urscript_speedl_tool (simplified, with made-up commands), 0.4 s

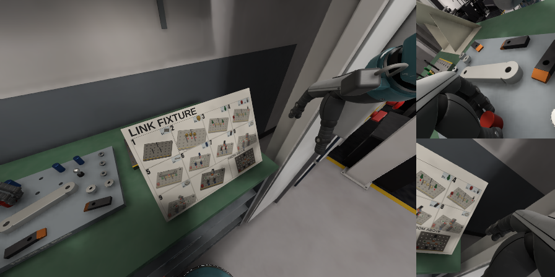R 217 198 237, 0 100 0, 3 0 100, 96, tips 15 -12 123, 21 106 124, 4 106 125. L -622 434 173, 0 100 0, -98 0 -21, 22, tips 16 -27 124, 21 -64 126, 4 -63 125. Base. Camera 476, 0 69 72, 100 0 0

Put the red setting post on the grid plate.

right: speedl(in_tool([0.000, 0.000, 0.000, 0.00, 0.00, 0.00]), a=5)
right: rq_move(0)
right: set_thumb([0.000, 0.000, 0.000])
right: set_index([0.000, 0.000, 0.000])
right: set_middle([0.000, 0.000, 0.000])
left: speedl(in_tool([0.000, 0.000, 0.000, 0.00, 0.00, 0.00]), a=5)
left: rq_move(239)
left: set_thumb([0.000, -0.010, -0.001])
left: set_index([0.000, 0.007, -0.001])
left: set_middle([0.002, 0.002, -0.001])
set_base([0.000, 0.000, 0.000])
